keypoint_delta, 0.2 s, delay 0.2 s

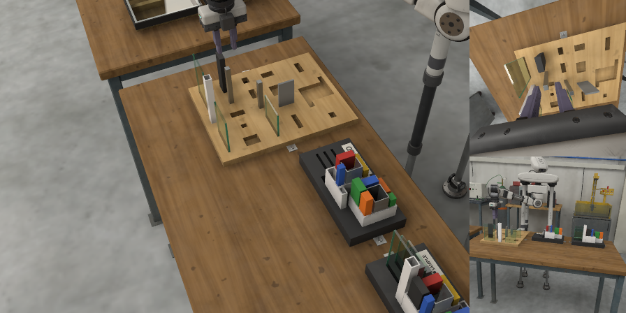R -97 896 1189, 0 100 -1, 94 0 34, 29. Base. Camera 1071, -6 74 67, 100 8 0

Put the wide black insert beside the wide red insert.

R477534533502500503502499503
